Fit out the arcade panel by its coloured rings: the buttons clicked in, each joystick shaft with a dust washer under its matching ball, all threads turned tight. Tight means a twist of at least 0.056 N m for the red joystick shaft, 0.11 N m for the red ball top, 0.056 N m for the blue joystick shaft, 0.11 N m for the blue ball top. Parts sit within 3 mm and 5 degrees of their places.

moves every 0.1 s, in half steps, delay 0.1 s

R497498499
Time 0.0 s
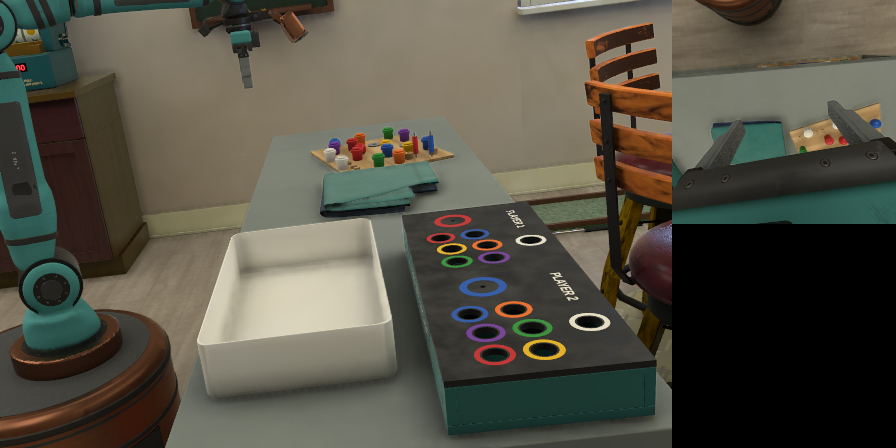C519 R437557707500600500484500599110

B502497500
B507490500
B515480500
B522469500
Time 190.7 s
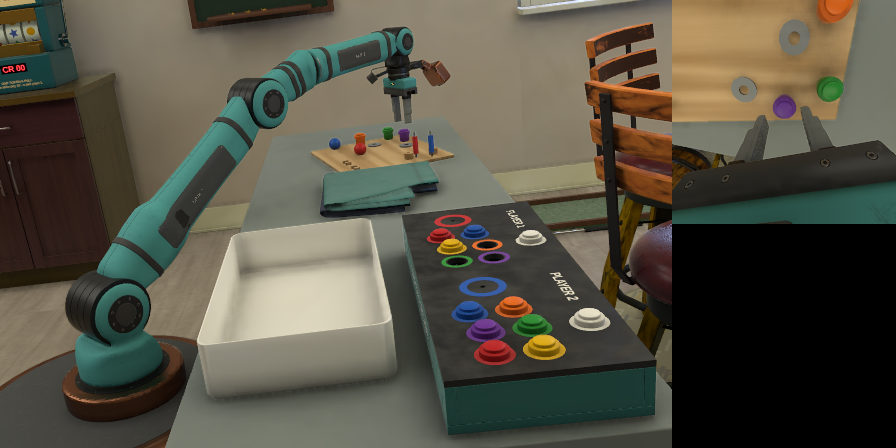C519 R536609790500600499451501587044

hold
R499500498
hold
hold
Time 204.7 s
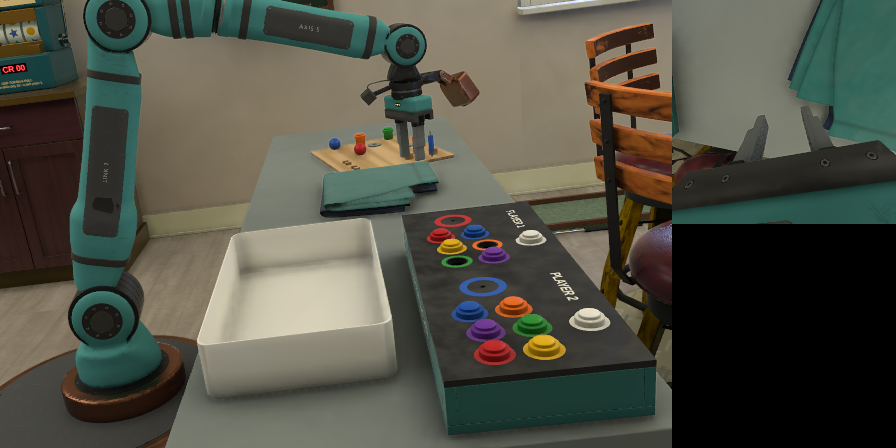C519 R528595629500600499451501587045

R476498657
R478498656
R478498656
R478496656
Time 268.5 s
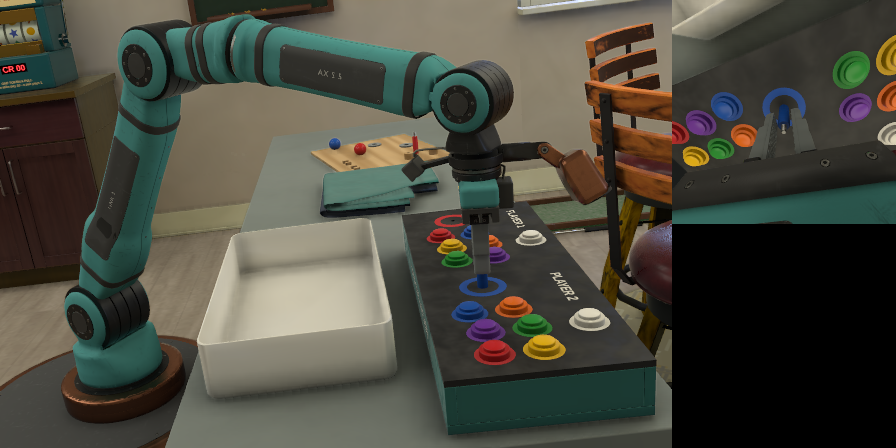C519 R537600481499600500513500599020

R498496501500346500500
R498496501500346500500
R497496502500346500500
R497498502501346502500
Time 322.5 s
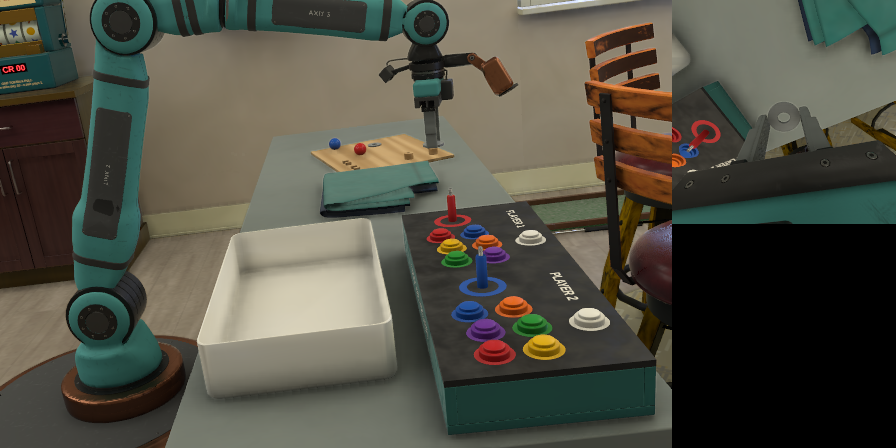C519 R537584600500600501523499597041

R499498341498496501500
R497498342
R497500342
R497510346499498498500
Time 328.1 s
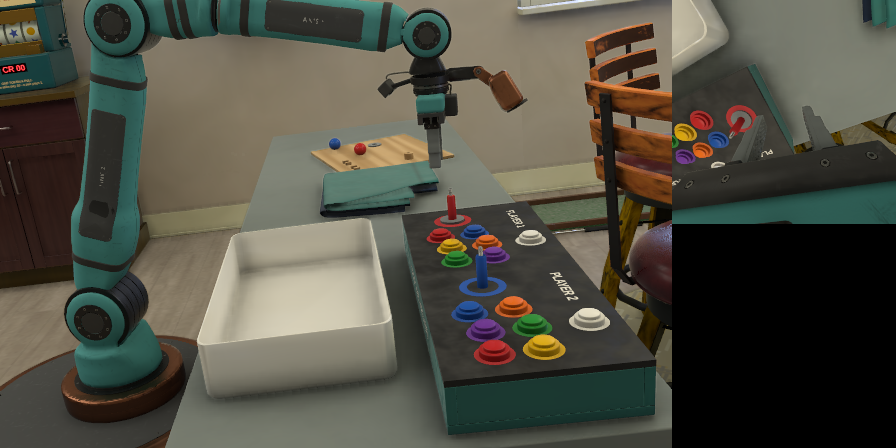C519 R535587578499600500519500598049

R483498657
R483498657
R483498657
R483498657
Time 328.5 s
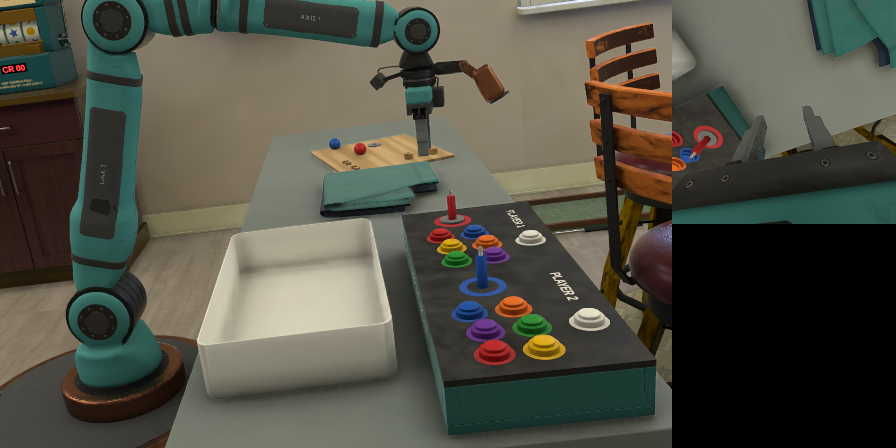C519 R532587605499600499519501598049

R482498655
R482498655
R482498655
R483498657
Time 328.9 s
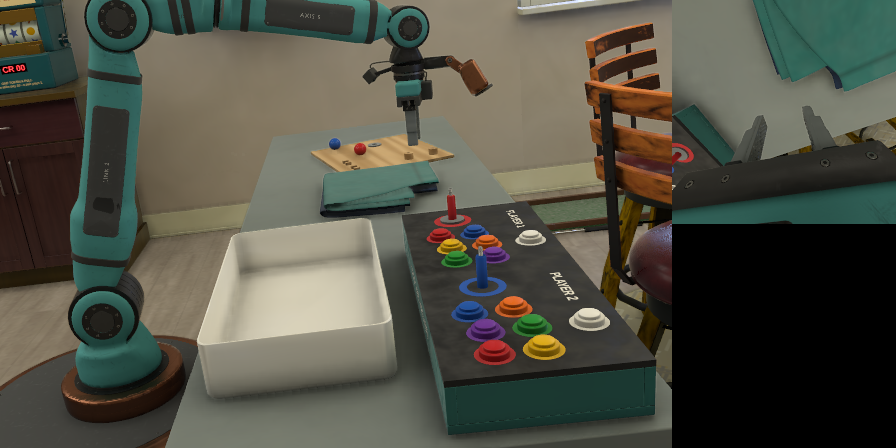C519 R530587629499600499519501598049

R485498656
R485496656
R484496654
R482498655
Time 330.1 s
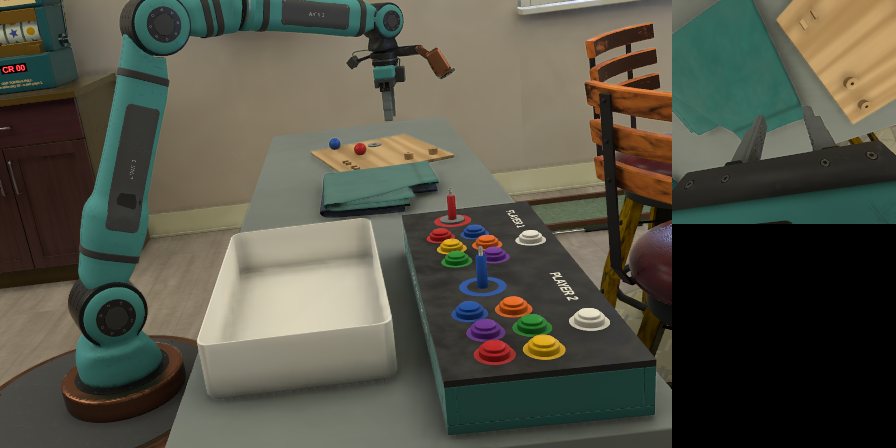C519 R522587702500600499519501598049

R484496654
R484498654
R483498652
R483500652
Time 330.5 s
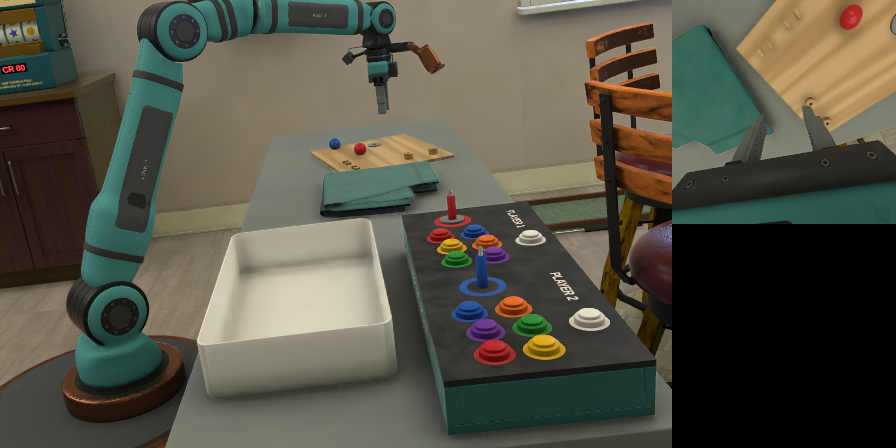C519 R520587727499600499519501598049

R483504652
R483510652
R483518652
R483530650
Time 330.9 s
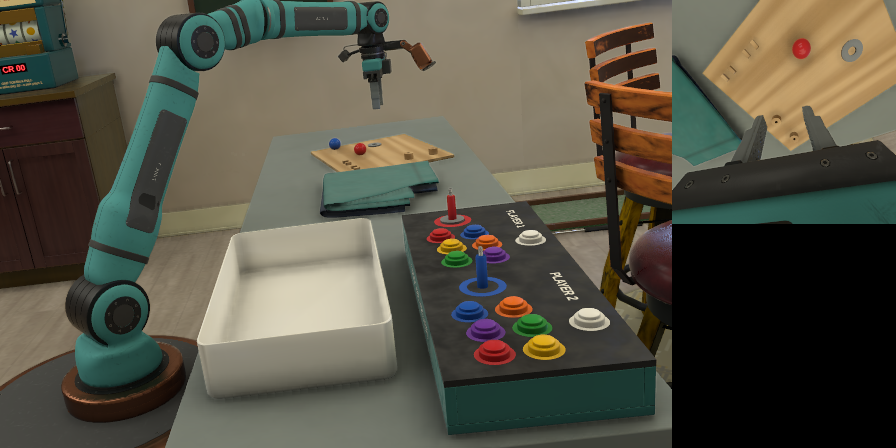C519 R517587751499600499519501598049

R485546641
R487566633
R487588616
R489608593
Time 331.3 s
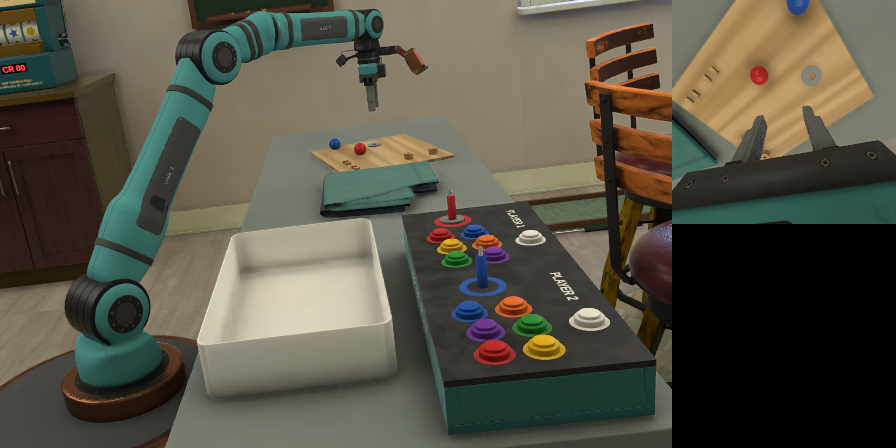C519 R515594774499600499519501598049

R491612566
R494602538
R497576517
R498544504
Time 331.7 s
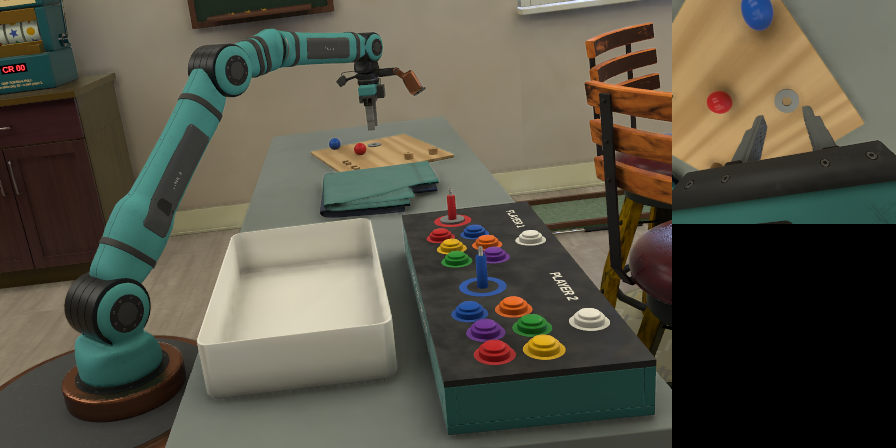C519 R513609786499600499519501598049

hold
hold
hold
hold
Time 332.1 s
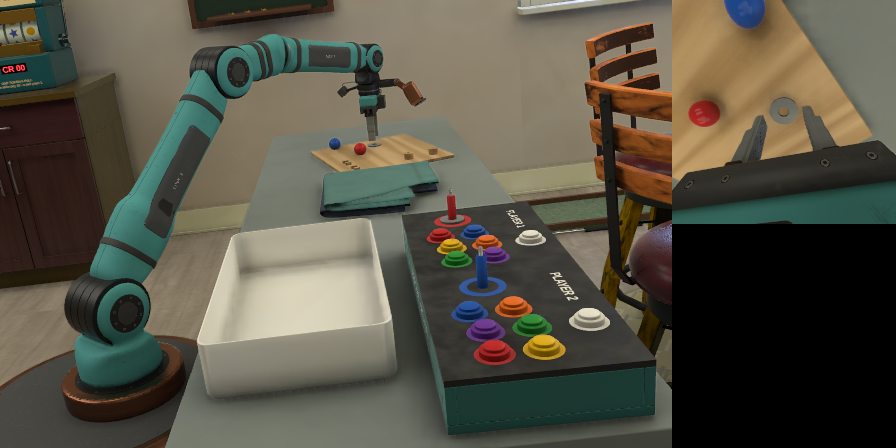C519 R513617787499600500519500598049

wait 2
R498496497
R499494496
hold
R499494496
hold
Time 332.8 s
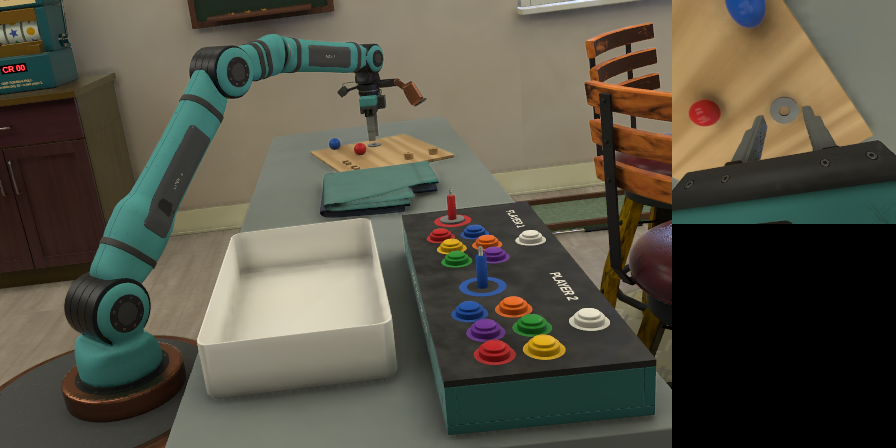C519 R513617787499600500519500598049

hold
R499510498
R497522499
R497528499
R497526499
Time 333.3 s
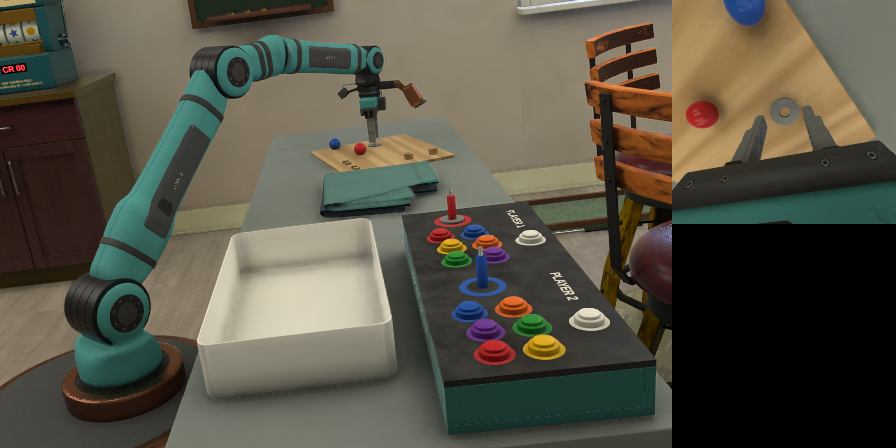C519 R513619787499600500519500598049

R498516497
hold
hold
hold
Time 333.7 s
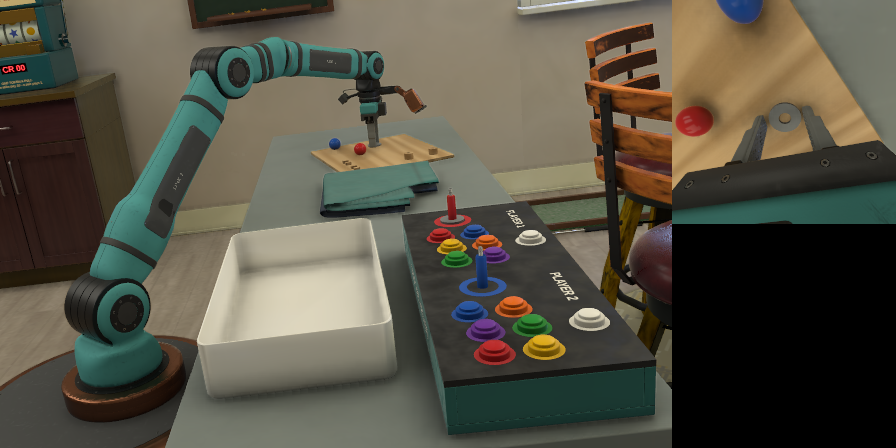C519 R513622787499600500519500598049

R499496498500500500496
hold
R499496498500500500496
hold
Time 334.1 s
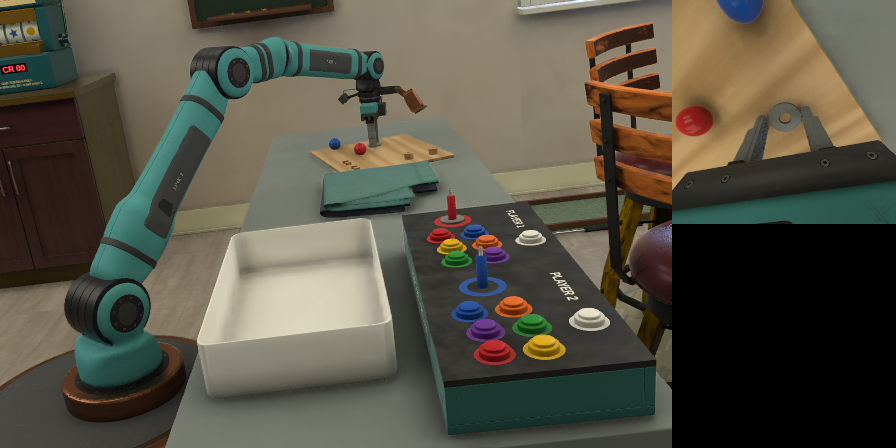C519 R513622787499600500519500598045

R499496498502500499496
hold
R499492498500500500496
R499468498
R498436494
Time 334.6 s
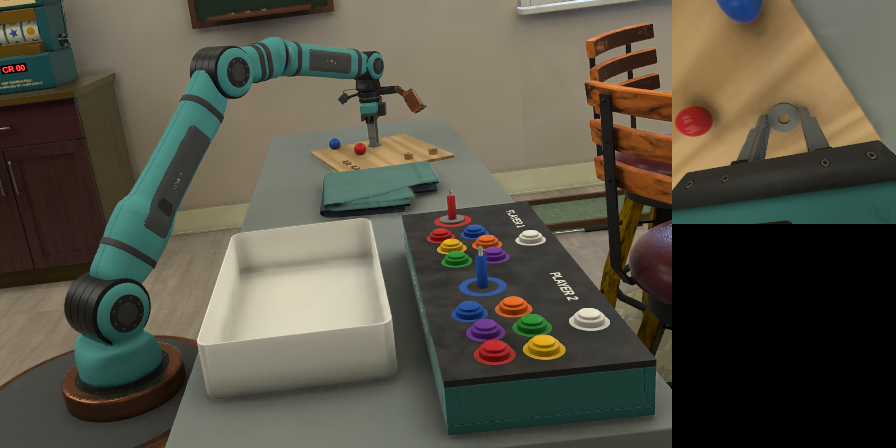C519 R513622787500600500519500598040

R500398481
R500374464
R503366438
R504372414
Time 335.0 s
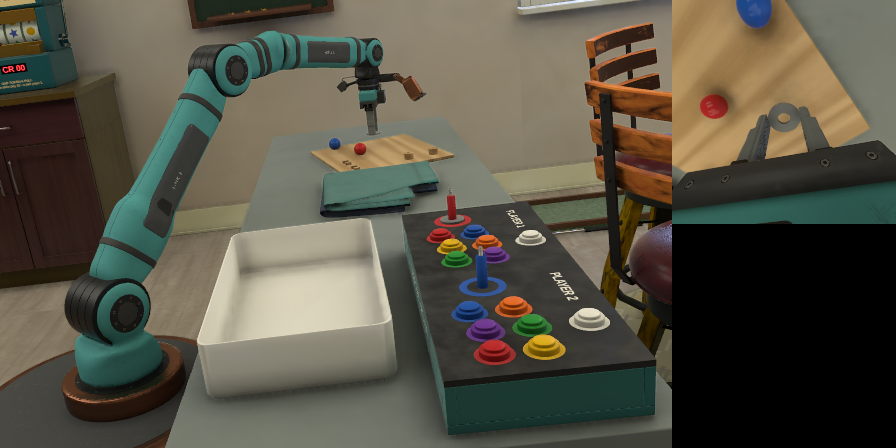C519 R513610785499600500519500598040

R507390390
R507406371
R508428359
R510444350
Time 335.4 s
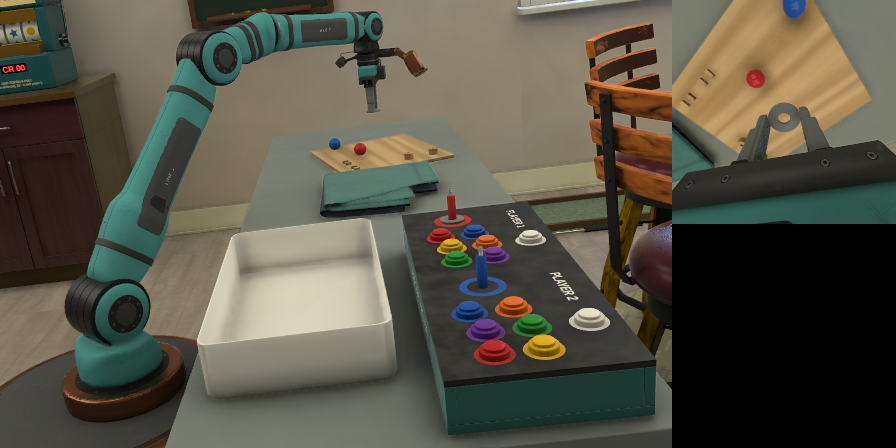C519 R515592770499600500519500598040

R509460346
R510470343499500498500
R509480341
R508486340
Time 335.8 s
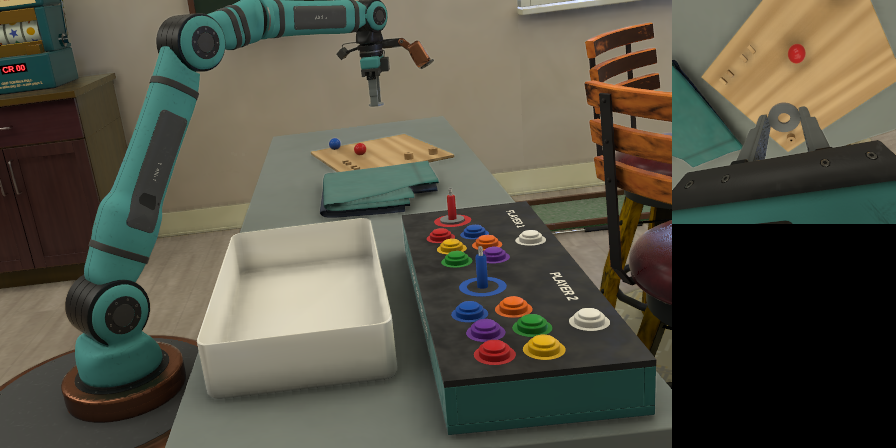C519 R517585747499600500519500598040

R508492340
R508496340
R508496340
R508496340
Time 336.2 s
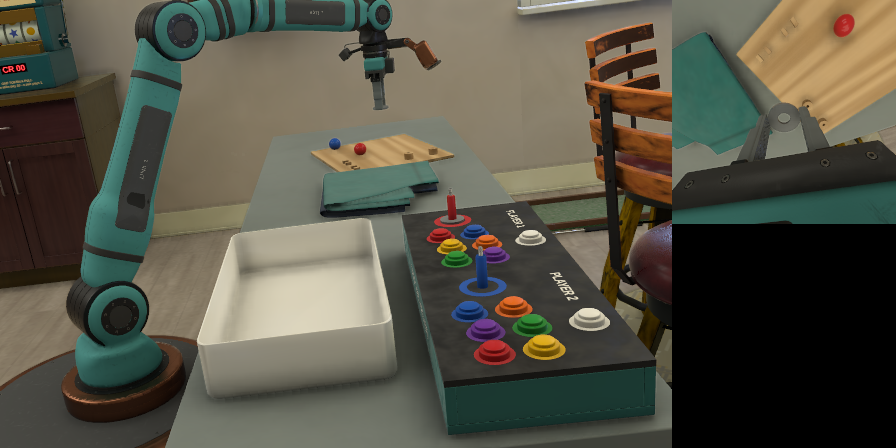C519 R518584725500600500519500598040

R509496339
R509498339
R510498340
R508496340
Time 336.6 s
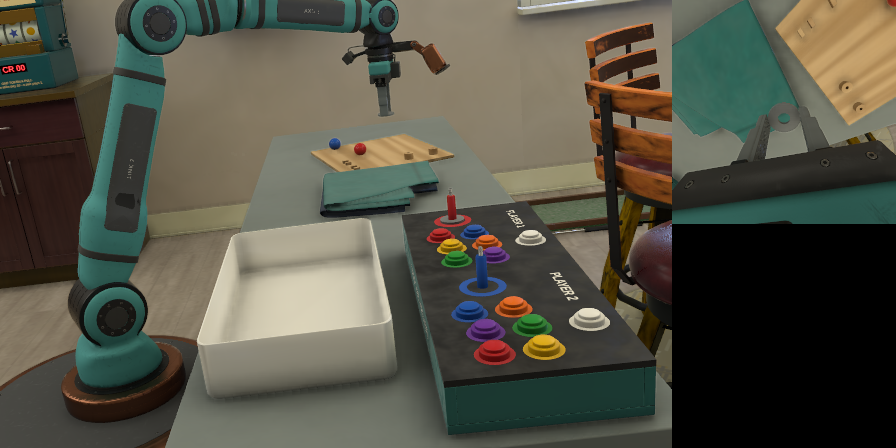C519 R520584698500600500519500598040

R508496340
R508496340
R510498340
R510498340
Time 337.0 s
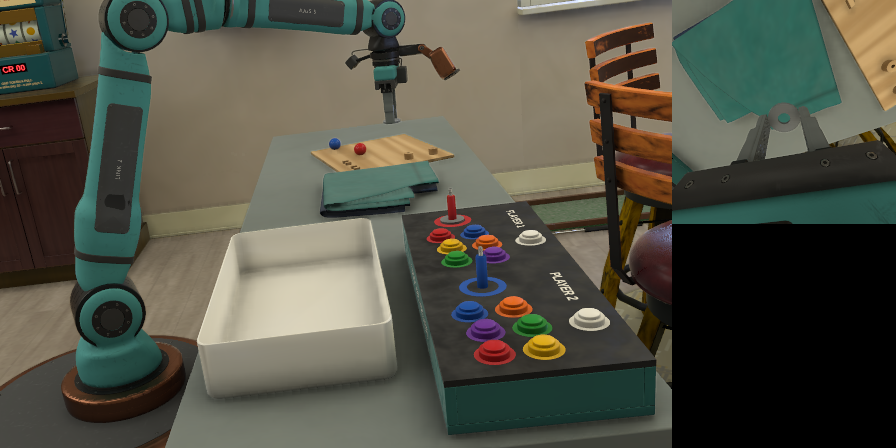C519 R522584676500600500519500598040

R510498340
R508496340
R508496340
R509496341
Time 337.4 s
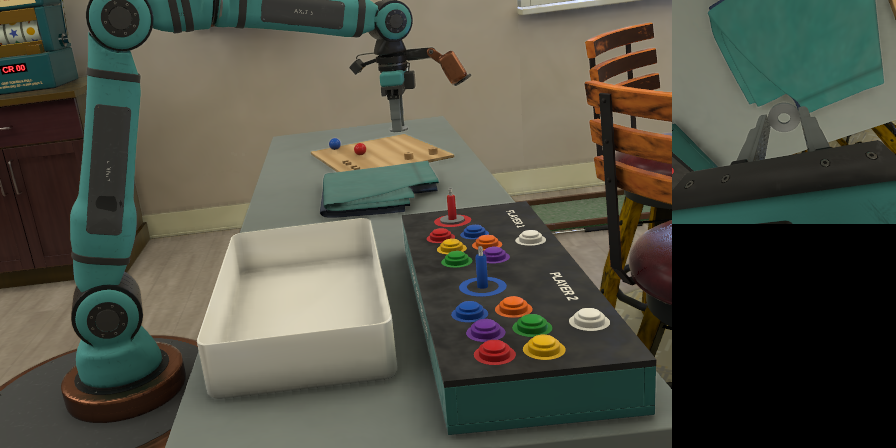C519 R524584648500600500519500598040

R509498341
R509498341
R509498341
R509498341
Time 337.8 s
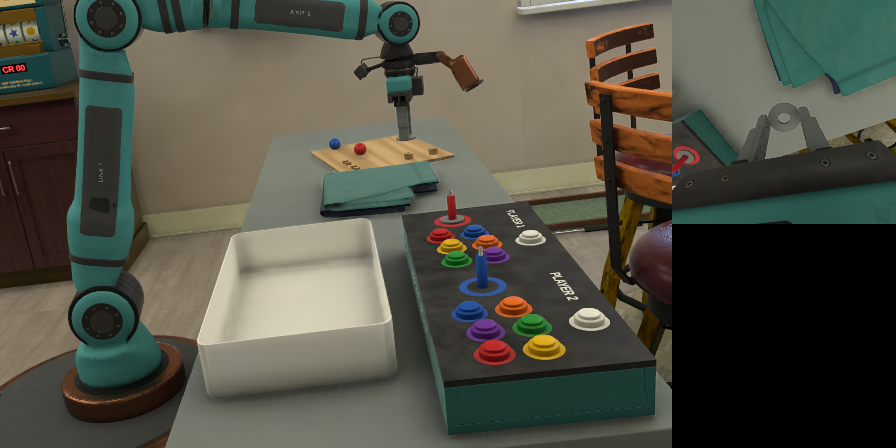C519 R526584624500600500519500598040

R509498341
R509498341
R509496341
R509496341
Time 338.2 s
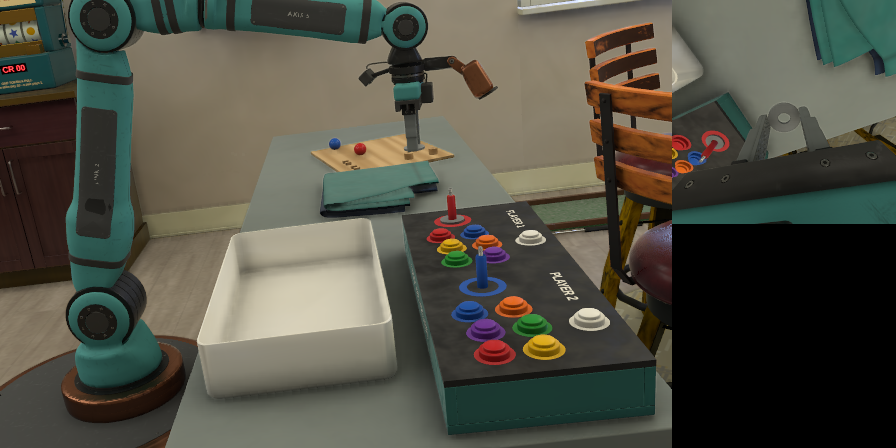C519 R527584602500600500519500598040

R509496341
R509498341
R510498343
R510498343
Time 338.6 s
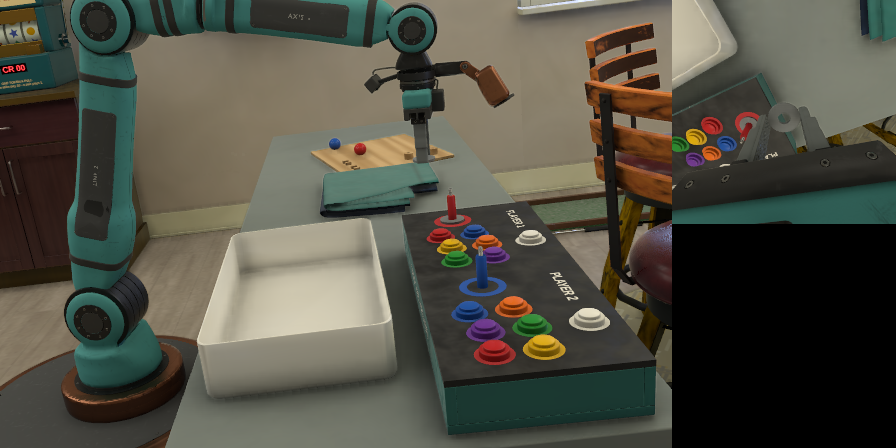C519 R530584574500600500519500598040

R510498343
R510496343
R510498343
R508496344
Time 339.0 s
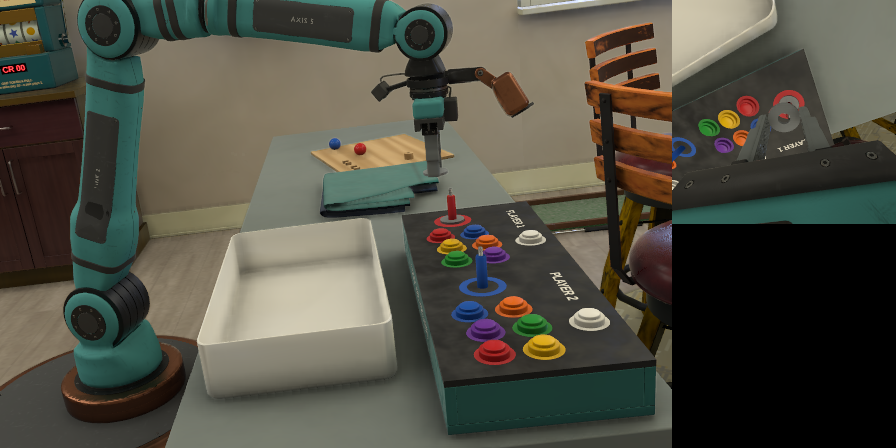C519 R532584550500600500519500598040

R508498344
R507496343
R507498343
R509498341
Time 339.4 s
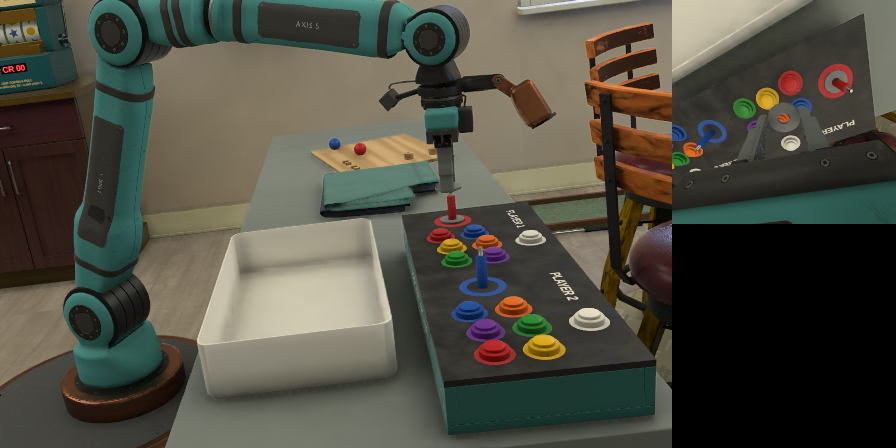C519 R534584525500600500519500598040

R508498344
R508500344
R509510349
R508524359
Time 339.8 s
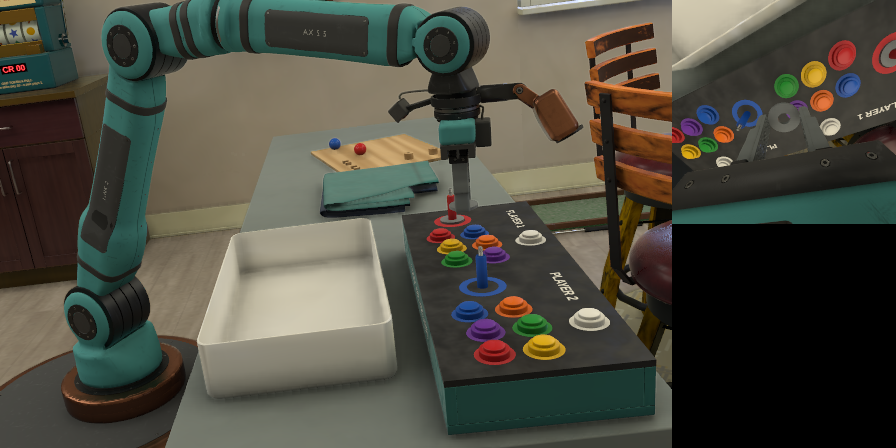C519 R535584500500600500519500598040

R504544397
R501554440
R499544477
hold
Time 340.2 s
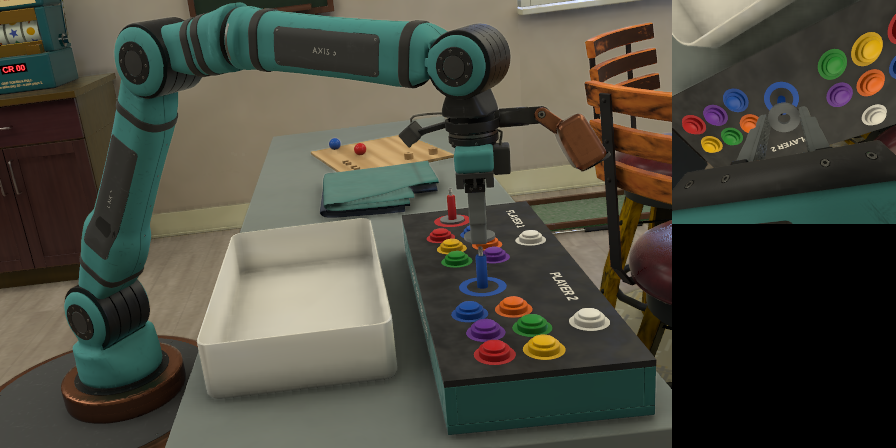C519 R537590482500600500519500598040

R498508501
hold
hold
hold
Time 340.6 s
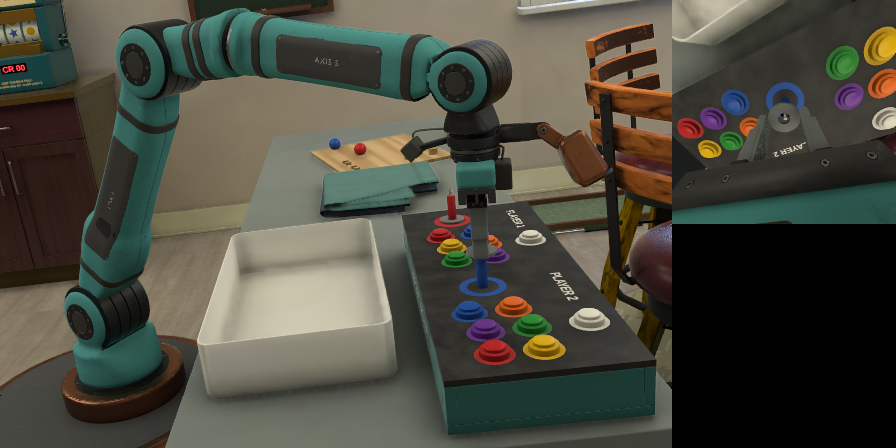C519 R537594481500600500519500598040

hold
hold
R498496504
R496496505
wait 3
